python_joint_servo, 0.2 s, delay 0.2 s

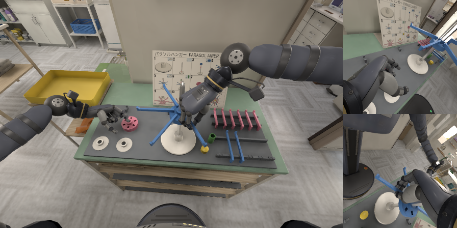R joints 104 43 -104 112 132 -59 -60, 393 -68 251, -2 3 -100, -44 90 3, 3, tips 15 38 124, 24 56 125, 7 55 125, -10 42 56, -22 42 51. L joints 33 63 -43 99 115 -57 7, 462 209 144, -44 -66 -60, -89 43 18, 38, tips 15 -10 124, 15 -83 126, 6 -44 74, -10 -40 66, -21 -39 60. Torso joints 723. Base. Head 0 51. Camera 127 0 629, 63 0 -78, 0 -100 0
right.servo_j([1.820, 0.753, -1.815, 1.959, 2.295, -1.034, -1.054])
right.gripper.move(0.003)
right.move_thumb(0.015, 0.038, 0.124)
right.move_index(0.024, 0.056, 0.125)
right.move_middle(0.007, 0.055, 0.125)
right.move_ring(-0.010, 0.042, 0.056)
right.move_little(-0.022, 0.042, 0.051)
left.servo_j([0.578, 1.096, -0.759, 1.720, 2.006, -0.992, 0.119])
left.gripper.move(0.038)
left.move_thumb(0.015, -0.010, 0.124)
left.move_index(0.015, -0.083, 0.126)
left.move_middle(0.006, -0.044, 0.074)
left.move_ring(-0.010, -0.040, 0.066)
left.move_little(-0.021, -0.039, 0.060)
torso.move(0.723)
base.move(0.000, 0.000, 0.000)
head.move(-0.001, 0.889)

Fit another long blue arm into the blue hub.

right.servo_j([1.802, 0.751, -1.822, 1.959, 2.279, -1.020, -1.058])
right.gripper.move(0.000)
right.move_thumb(0.017, 0.053, 0.119)
right.move_index(0.023, 0.050, 0.123)
right.move_middle(0.006, 0.048, 0.122)
right.move_ring(-0.010, 0.043, 0.056)
left.gripper.move(0.039)
left.move_middle(0.007, -0.044, 0.074)
left.move_ring(-0.010, -0.041, 0.066)
